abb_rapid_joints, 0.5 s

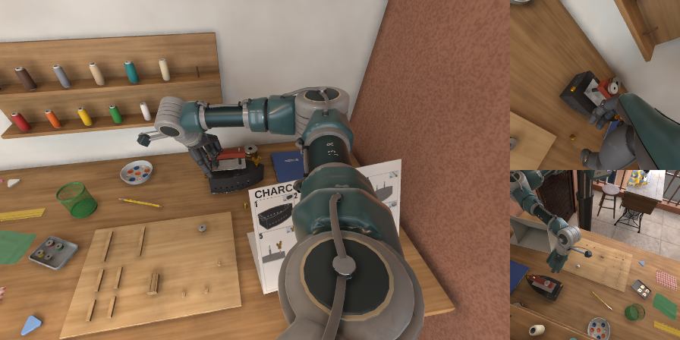R joints 75 71 -84 92 61 -94 71, 471 -456 189, -44 6 -90, 50 -81 -29, 38, tips 15 20 124, 24 74 125, 6 73 125, -10 40 66, -21 39 60. Torso joints 780. Base. Head -60 45. Camera 95 -76 704, 36 -61 -71, -86 -51 0
MoveAbsJ [75.2,70.8,-84.1,91.6,61.0,-94.4,70.8], vmax, fine, tool0;
g_MoveTo 38.2;
Set_thumb [14.9,20.4,124.0];
Set_index [24.0,73.7,125.0];
Set_middle [6.1,73.3,125.0];
Set_ring [-9.6,40.5,65.7];
Set_little [-21.0,38.9,59.7];
Set_torso [779.7];
Set_base [0.0,0.0,0.0];
Set_head [-59.5,44.6];

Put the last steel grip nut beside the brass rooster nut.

MoveAbsJ [75.7,69.1,-88.8,87.7,73.8,-91.5,35.7], vmax, fine, tool0;
g_MoveTo 38.3;
Set_thumb [14.3,20.4,124.0];
Set_middle [5.9,73.3,124.8];
Set_ring [-9.7,40.5,65.7];
Set_little [-20.8,38.8,59.8];
